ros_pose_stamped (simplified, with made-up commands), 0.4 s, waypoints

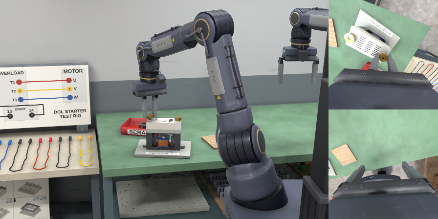R 450 -76 238, 0 0 -100, 0 -100 0, 110. L 369 463 134, 0 0 -100, -36 93 0, 23. Base. Camera -1059 454 577, 96 -3 -29, -3 -100 0
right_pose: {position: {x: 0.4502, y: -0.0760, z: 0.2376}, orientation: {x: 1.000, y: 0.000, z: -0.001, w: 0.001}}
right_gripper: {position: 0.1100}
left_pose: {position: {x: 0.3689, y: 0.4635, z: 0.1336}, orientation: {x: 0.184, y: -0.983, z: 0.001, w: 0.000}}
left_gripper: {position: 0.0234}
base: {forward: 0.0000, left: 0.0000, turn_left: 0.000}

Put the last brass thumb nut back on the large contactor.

right_pose: {position: {x: 0.4500, y: -0.0760, z: 0.2377}, orientation: {x: 1.000, y: 0.000, z: 0.000, w: 0.000}}
left_pose: {position: {x: 0.3689, y: 0.4632, z: 0.1312}, orientation: {x: -0.049, y: -0.999, z: 0.001, w: -0.001}}
left_gripper: {position: 0.0181}
